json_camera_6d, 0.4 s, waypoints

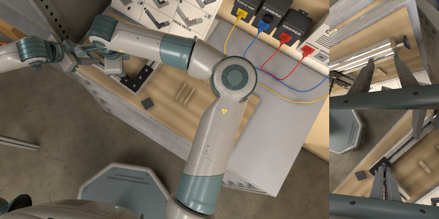R -149 -131 936, 1 25 97, -6 -97 25, 4. L -275 -207 1029, 44 -13 89, -60 -78 18, 50. Base. Camera 1867, 1 -24 -97
{"right": {"position": [-0.149, -0.131, 0.936], "rotation": [-0.998, 0.056, -0.006, -0.056, -0.966, 0.250], "gripper": 0.004}, "left": {"position": [-0.275, -0.207, 1.029], "rotation": [-0.671, 0.610, 0.421, -0.595, -0.782, 0.184], "gripper": 0.050}, "base": [0.000, 0.000, 0.000]}

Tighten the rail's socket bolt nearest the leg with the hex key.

{"right": {"position": [-0.147, -0.132, 0.933], "rotation": [-0.981, 0.191, -0.038, -0.194, -0.951, 0.242], "gripper": 0.000}, "left": {"position": [-0.274, -0.206, 1.033], "rotation": [-0.673, 0.610, 0.418, -0.595, -0.782, 0.185], "gripper": 0.050}, "base": [0.000, 0.000, 0.000]}
